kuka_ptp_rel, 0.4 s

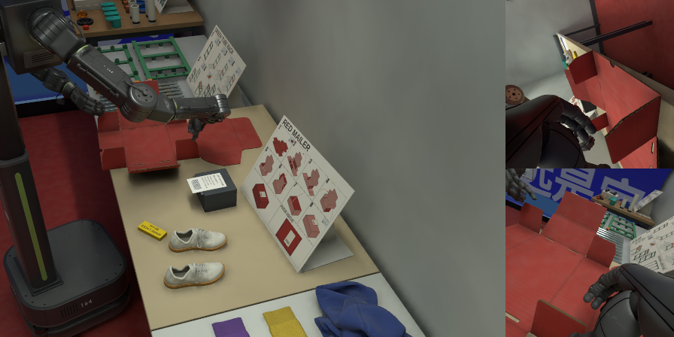R joints 36 45 -43 59 101 -81 -71, 460 -311 102, -34 11 -94, 32 95 0, 38, tips 13 14 105, 17 64 106, 4 65 105, -11 65 102, -23 66 91. L joints -15 44 -59 119 -51 -8 -12, 254 20 100, 85 -29 -44, 32 95 0, 37, tips 13 -14 105, 18 -64 105, 4 -64 106, -11 -65 102, -23 -67 92. Torso joints 872. Base. Camera -369 -1810 1241, 47 64 -60, 82 -57 4

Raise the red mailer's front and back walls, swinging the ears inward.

R: PTP_REL {A1 1.30, A2 -1.19, A3 -3.56, A4 -4.44, A5 1.90, A6 1.68, A7 -3.41}
R: GRIP(22.4)
R: SET_thumb({thumb_x 0.1, thumb_y 5.5, thumb_z 0.0})
R: SET_index({index_x 0.0, index_y -7.2, index_z 0.0})
R: SET_middle({middle_x 0.0, middle_y -7.0, middle_z 0.0})
R: SET_ring({ring_x 0.0, ring_y -7.2, ring_z 0.0})
R: SET_little({little_x -0.1, little_y -8.0, little_z 0.0})
L: PTP_REL {A1 -3.80, A2 -4.12, A3 4.95, A4 -4.96, A5 1.12, A6 5.23, A7 -4.20}
L: GRIP(21.1)
L: SET_thumb({thumb_x 0.1, thumb_y -6.5, thumb_z 0.0})
L: SET_index({index_x 0.0, index_y 6.9, index_z 0.0})
L: SET_middle({middle_x 0.0, middle_y 7.8, middle_z 0.0})
L: SET_ring({ring_x 0.0, ring_y 7.0, ring_z 0.0})
L: SET_little({little_x -0.1, little_y 6.6, little_z -0.1})
